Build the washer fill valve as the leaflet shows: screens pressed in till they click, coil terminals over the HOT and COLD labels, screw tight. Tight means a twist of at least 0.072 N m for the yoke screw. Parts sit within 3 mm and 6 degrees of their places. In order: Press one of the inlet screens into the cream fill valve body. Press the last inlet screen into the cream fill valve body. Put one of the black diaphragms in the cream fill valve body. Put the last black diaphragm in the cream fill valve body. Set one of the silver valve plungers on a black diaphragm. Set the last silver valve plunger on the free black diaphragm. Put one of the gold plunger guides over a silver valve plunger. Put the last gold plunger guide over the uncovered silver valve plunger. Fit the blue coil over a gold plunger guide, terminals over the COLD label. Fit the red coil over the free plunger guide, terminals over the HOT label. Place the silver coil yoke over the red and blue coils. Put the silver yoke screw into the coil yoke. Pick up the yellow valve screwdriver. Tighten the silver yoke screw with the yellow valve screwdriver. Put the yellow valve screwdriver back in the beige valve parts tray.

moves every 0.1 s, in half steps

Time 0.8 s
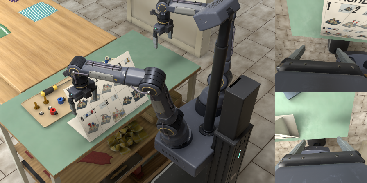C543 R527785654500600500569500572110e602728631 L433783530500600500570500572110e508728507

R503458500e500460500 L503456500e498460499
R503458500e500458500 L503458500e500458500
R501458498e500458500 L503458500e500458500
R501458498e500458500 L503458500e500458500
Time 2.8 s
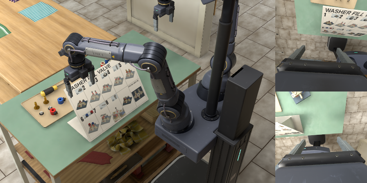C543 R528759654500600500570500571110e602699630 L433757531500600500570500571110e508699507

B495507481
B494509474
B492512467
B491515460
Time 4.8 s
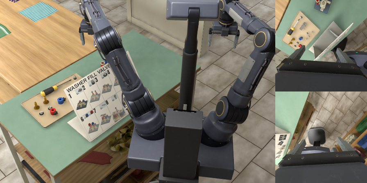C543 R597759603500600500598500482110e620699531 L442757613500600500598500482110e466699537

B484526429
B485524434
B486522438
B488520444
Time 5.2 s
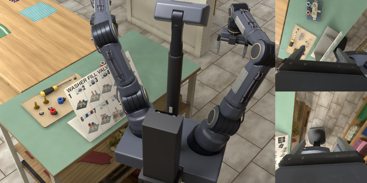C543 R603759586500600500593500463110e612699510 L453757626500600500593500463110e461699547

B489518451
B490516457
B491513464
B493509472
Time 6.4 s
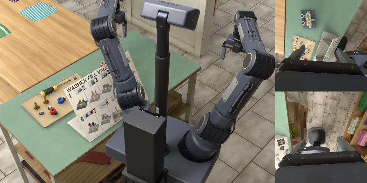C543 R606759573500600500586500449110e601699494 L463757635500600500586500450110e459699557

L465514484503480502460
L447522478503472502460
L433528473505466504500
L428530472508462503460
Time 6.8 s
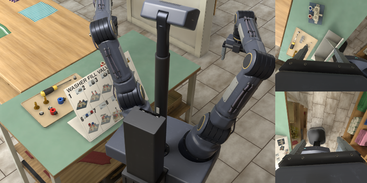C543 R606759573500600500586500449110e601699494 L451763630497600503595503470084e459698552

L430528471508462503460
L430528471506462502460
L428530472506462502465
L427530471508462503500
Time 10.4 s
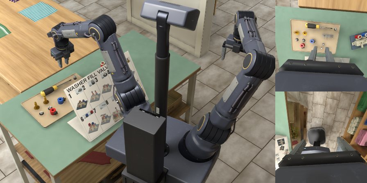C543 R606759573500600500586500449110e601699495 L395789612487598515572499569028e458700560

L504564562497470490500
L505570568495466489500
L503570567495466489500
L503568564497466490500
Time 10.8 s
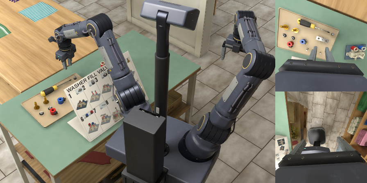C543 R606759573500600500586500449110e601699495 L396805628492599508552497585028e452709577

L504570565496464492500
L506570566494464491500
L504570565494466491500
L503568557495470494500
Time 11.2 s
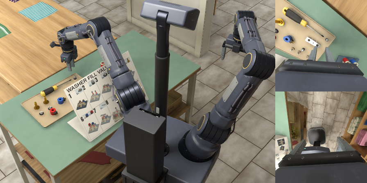C543 R606759573500600500586500449110e601699495 L397821643498600502527498596028e449724595

L503562544495478496500
L501550526498486499500
L500532507
L501514498
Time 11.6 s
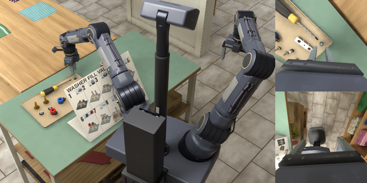C543 R606759573500600500586500449110e601699494 L397832649500600499516501599028e447734602

hold
hold
hold
L501512498
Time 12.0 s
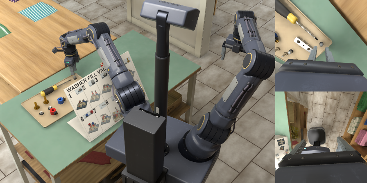C543 R606759573500600500586500449110e601699494 L397833649499600500516500599028e447734603

L503526500501500498500
L503536500
L501536498
L500528497
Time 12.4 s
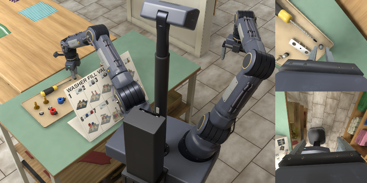C543 R606759573500600500586500449110e601699494 L398841649500600500516500599028e446738604

L500516497
L500506497
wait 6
L501498498500500500472
hold
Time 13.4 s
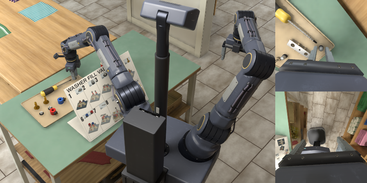C543 R606759573500600500586500449110e601699494 L398842649500600500516500599028e445740605

hold
hold
hold
hold
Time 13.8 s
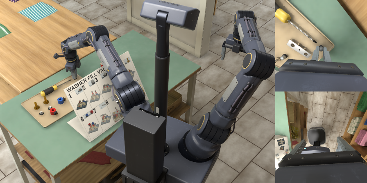C543 R606759573500600500586500449110e601699494 L398842650500600500516500599014e445740605

hold
hold
L501486498
L504466501
L521456513
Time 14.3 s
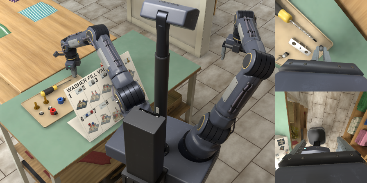C543 R606759573500600500586500449110e601699494 L398838650500600500516500599013e446738604

L546458531
L568466550
L575472557
L576476558
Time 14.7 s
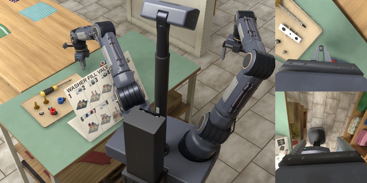C543 R606759573500600500586500449110e601699494 L413832661500600500516500599013e453735606

L576478558
L578478560
L578480560
L578478560
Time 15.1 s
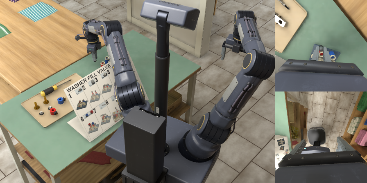C543 R606759573500600500586500449110e601699494 L429827675500600500516500599013e462736610

L577478557
L568488550
L555508540
L532520524
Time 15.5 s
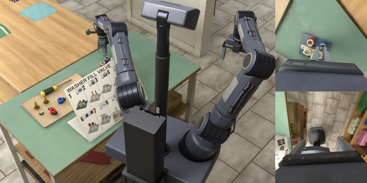C543 R606759573500600500586500449110e601699494 L442827685500600500516500599013e468741615

L516522509
L503514500
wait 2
L500498497
hold
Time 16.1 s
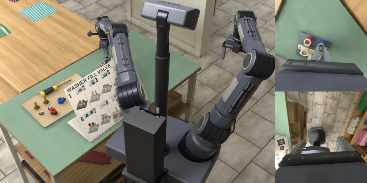C543 R606759573500600500586500449110e601699494 L443830686500600500516500599013e469744616

hold
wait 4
L502502497500488500500
L504508495500476500500
L504510495500470500500
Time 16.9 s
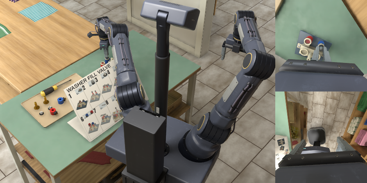C543 R606759573500600500586500449110e601699494 L443831686500600500510500599013e469744617

L502506497500468500500
L501506498500468500500
L501506498500468500500
L500506497500474500500
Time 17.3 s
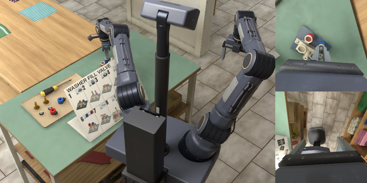C543 R606759573500600500586500449110e601699494 L444833686500600500483500599013e470746617

L500506497500482500500
L500504497500490500500
hold
hold
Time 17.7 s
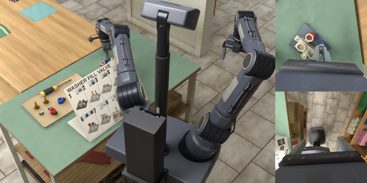C543 R606759573500600500586500449110e601699494 L444833686500600500475500597013e471746618

L500498497
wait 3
L500498497500500500515
hold
hold
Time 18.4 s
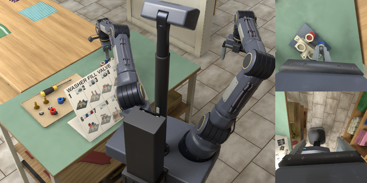C543 R606759573500600500586500449110e601699494 L444833686500600500475500597013e470746618

hold
hold
L501498498
L501496498
L501480496
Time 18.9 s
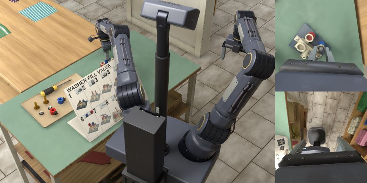C543 R606759573500600500586500449110e601699494 L443833686500600500475501597028e470746618

L497460490502502501500
L482458460502514501500
L463472426500526500500
L451486405500534500500
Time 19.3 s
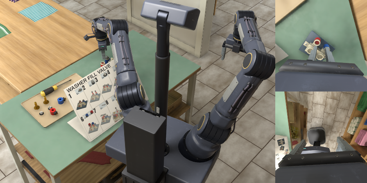C543 R606759573500600500586500449110e601699494 L438827675500600500488500599028e469736612

L447496399500536500500
L450500402500536500500
L448500398499536502500
L450500399497536500500
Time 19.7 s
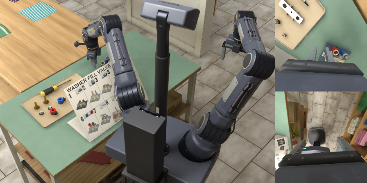C543 R606759573500600500586500449110e601699494 L426827654499600500515500599028e462723601

L447500399498536499500
L449500403500536500500
L449498401500536500500
L449498401500536500500
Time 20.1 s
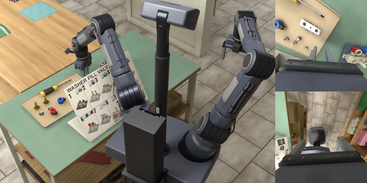C543 R606759573500600500586500449110e601699494 L415827633500600500541500591028e455716591

L447500399500536500500
L453506406500534500500
L459510418500528500500
L471518442499520502500
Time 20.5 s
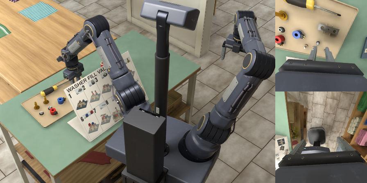C543 R606759573500600500586500449110e601699495 L405829614500600501561499579028e449713582

L487524473499510502500
L497520490
hold
hold
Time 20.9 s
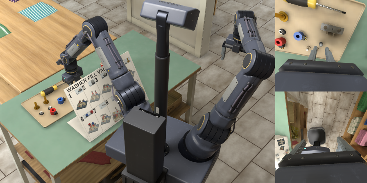C543 R606759573500600500586500449110e601699495 L404833612500600500563500577028e447715583

hold
L500512497
L502526497
L502536497
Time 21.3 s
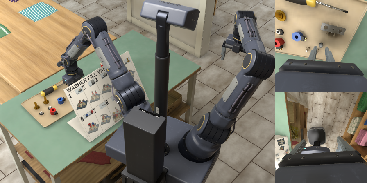C543 R606759573500600500586500449110e601699495 L405837612500600500563500577028e446716584

L502536497
L500528497
L500518497
L500508497
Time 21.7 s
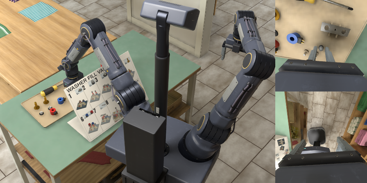C543 R606759573500600500586500449110e601699495 L404842612500600500563500578028e444720587

hold
hold
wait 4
L501498498501500498472
hold
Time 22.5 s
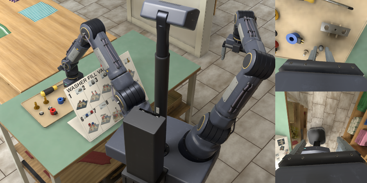C543 R606759573500600500586500449110e601699495 L404842612500600500563500577028e443720587

L500498497500500500500
hold
hold
hold
L503486500
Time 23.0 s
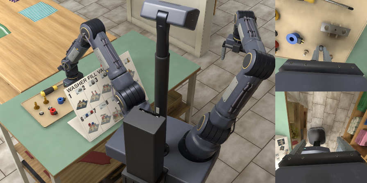C543 R606759573500600500586500449110e601699495 L404842612500600500563500577013e443720587

L506462505
L517452527
L535460560
L549472585
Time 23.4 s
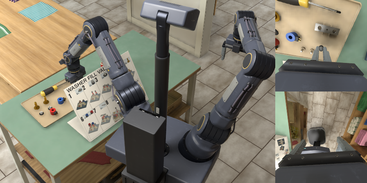C543 R606759573500600500586500449110e601699495 L408835619500600500563500577013e448717586

L553478593
L554478596
L554478596
L554480596
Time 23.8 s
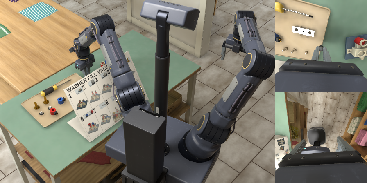C543 R606759573500600500586500449110e601699494 L420830640500600500563500578013e455719593

L555480597
L555480595
L555480597
L551488587
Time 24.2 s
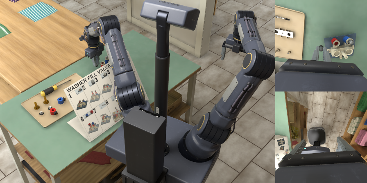C543 R606759573500600500586500449110e601699494 L432826662500600500563500578013e461725602

L541502572
L529514548
L513522519
L503518502
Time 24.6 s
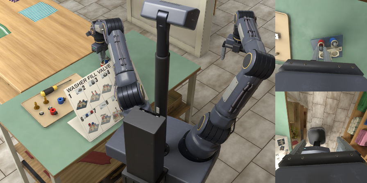C543 R606759573500600500586500449110e601699494 L438829673500600500563500578013e464733609

L500508497
hold
hold
L500504497500512500500
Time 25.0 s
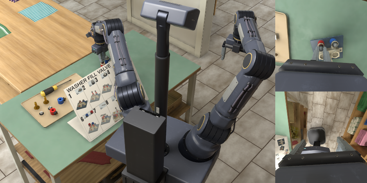C543 R606759573500600500586500449110e601699494 L438830673500600500563500578013e464733609

L500508497500524500500
L500508497500530500500
L500504497500532500500
L500504497500534500500
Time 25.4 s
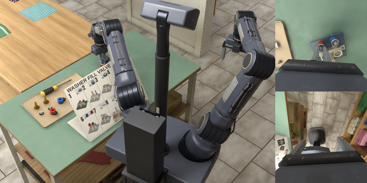C543 R606759573500600500586500449110e601699494 L438832673500600500578500563013e462734610

L501506498500532500500
L500508497500526500500
L500506497500518500500
L500504497502510501500
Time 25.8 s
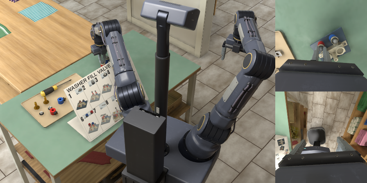C543 R606759573500600500586500449110e601699494 L438833673500600500588500547013e461735610

hold
hold
L500498497
hold
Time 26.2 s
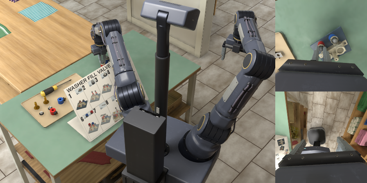C543 R606759573500600500586500449110e601699494 L438833673500600500589500545013e461735609

hold
hold
L500498497500500500515
hold
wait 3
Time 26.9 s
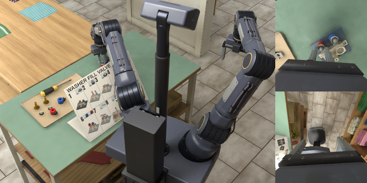C543 R606759573500600500586500449110e601699494 L438834673500600500589500545028e461735609

L501498498
L501496498
L501480496
L495460489
L474458464
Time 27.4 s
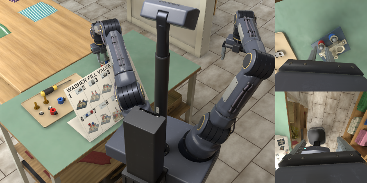C543 R606759573500600500586500449110e601699494 L437830672500600500589500545028e461732608

L451474432
L437488414
L433496412
L433498412500502500500
